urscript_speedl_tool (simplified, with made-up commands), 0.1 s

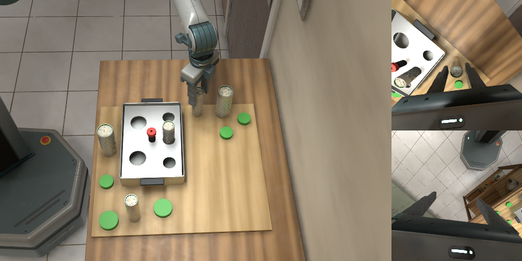R -618 931 358, 0 100 0, 73 0 68, 128. L 55 1140 850, 1 100 0, 60 0 80, 54. Base. Camera 1252, 3 85 53, 100 -4 0

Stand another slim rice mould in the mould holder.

right: speedl(in_tool([0.000, 0.000, 0.000, 0.00, 0.00, 0.00]), a=5)
right: rq_move(0)
left: speedl(in_tool([0.000, 0.005, 0.003, 0.00, 0.00, 0.00]), a=5)
left: rq_move(227)
set_base([0.000, 0.000, 0.00])
